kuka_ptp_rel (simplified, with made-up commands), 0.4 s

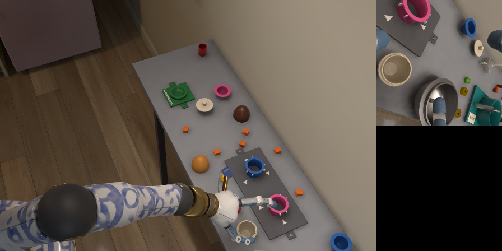R joints 23 44 32 108 38 -28 12, 706 -1 136, 79 -6 -61, 23 -89 39, 115, tips 0 -66 147, 56 33 147, -56 33 147. Torso joints 542. Base. Camera 429 -417 1181, 14 57 -81, 97 -23 0

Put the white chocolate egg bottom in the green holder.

PTP_REL {A1 0.51, A2 6.07, A3 0.29, A4 -1.27, A5 -5.46, A6 -3.62, A7 2.39}
GRIP(93.4)
SET_thumb({thumb_x 0.0, thumb_y 9.3, thumb_z 0.1})
SET_index({index_x -4.6, index_y -3.2, index_z -0.1})
SET_middle({middle_x 4.6, middle_y -3.2, middle_z -0.1})
